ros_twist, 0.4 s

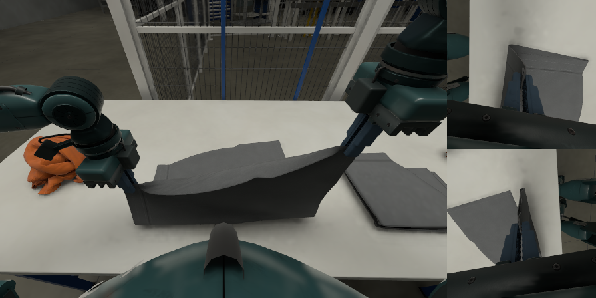R 324 -220 1082, 1 1 -100, -100 1 -1, 5. L 332 214 952, -1 0 -100, 100 -1 -1, 6. Base. Head 0 45. Camera 111 0 1290, 71 0 -71, 0 -100 0

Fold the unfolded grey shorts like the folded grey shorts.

right_twist: {linear: {x: 0.000, y: 0.000, z: 0.000}, angular: {x: 0.00, y: 0.00, z: 0.00}}
right_gripper: {position: 0.000}
left_twist: {linear: {x: 0.000, y: 0.000, z: 0.000}, angular: {x: 0.00, y: 0.00, z: 0.00}}
left_gripper: {position: 0.004}
cmd_vel: {linear: {x: 0.000, y: 0.000}, angular: {z: 0.000}}
head: {pan: 0.00, tilt: 0.00}
